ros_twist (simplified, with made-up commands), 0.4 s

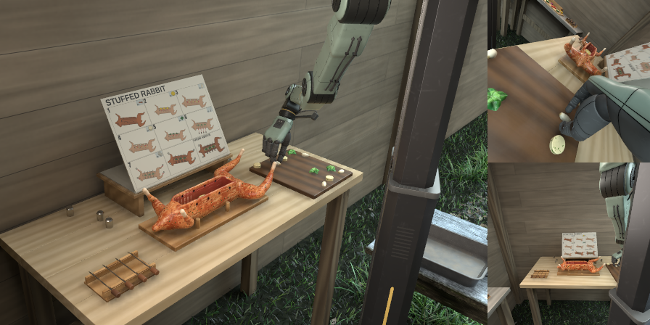R 340 -416 35, 2 1 -100, 34 94 2, 11, tips 19 35 148, 20 78 150, 8 53 89, -13 48 79. Base. Camera -15 1236 839, 25 -86 -44, -95 -30 4

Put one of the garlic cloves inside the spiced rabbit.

twist: {linear: {x: -0.001, y: -0.001, z: 0.000}, angular: {x: 0.00, y: 0.00, z: 0.00}}
gripper: {position: 0.005}
thumb: {thumb_x: 0.002, thumb_y: 0.011, thumb_z: -0.001}
index: {index_x: 0.003, index_y: -0.015, index_z: 0.000}
middle: {middle_x: 0.000, middle_y: 0.000, middle_z: 0.000}
ring: {ring_x: 0.000, ring_y: 0.000, ring_z: 0.000}
cmd_vel: {linear: {x: 0.000, y: 0.000}, angular: {z: 0.000}}
